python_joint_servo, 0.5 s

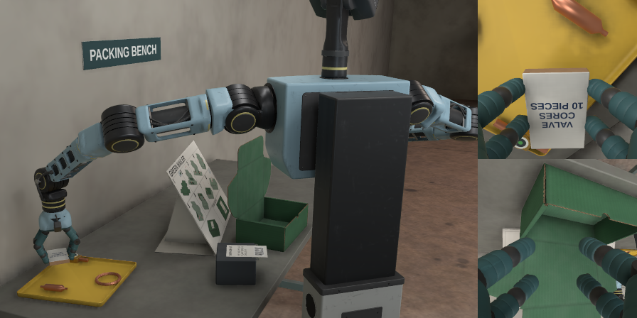R joints 34 71 -54 104 115 -50 -157, 454 -205 972, 16 72 -68, -97 24 2, 35, tips 19 -26 131, 19 26 131, -19 25 131, -19 -25 131. L joints 30 84 -69 54 110 -55 -121, 299 682 852, 0 0 -100, -11 99 0, 48, tips 19 31 131, 19 -33 131, -19 -32 131, -19 32 131. Torso joints 792. Base. Camera -1135 599 1493, 92 -28 -26, -29 -96 2
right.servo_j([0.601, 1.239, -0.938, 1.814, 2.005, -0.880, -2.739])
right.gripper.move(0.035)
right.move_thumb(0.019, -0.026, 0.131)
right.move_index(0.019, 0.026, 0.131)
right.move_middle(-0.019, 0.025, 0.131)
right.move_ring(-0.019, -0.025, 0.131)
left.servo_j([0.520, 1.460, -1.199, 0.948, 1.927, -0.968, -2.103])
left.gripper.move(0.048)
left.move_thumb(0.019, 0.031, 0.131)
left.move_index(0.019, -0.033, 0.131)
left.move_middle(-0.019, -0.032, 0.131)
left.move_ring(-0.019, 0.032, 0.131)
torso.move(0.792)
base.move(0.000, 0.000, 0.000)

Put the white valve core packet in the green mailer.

right.servo_j([0.601, 1.239, -0.938, 1.814, 2.004, -0.880, -2.738])
right.move_thumb(0.019, -0.025, 0.130)
left.servo_j([0.540, 1.580, -1.168, 1.077, 1.918, -1.029, -2.058])
left.gripper.move(0.033)
left.move_thumb(0.019, 0.026, 0.130)
left.move_index(0.019, -0.024, 0.130)
left.move_middle(-0.019, -0.023, 0.130)
left.move_ring(-0.019, 0.023, 0.130)
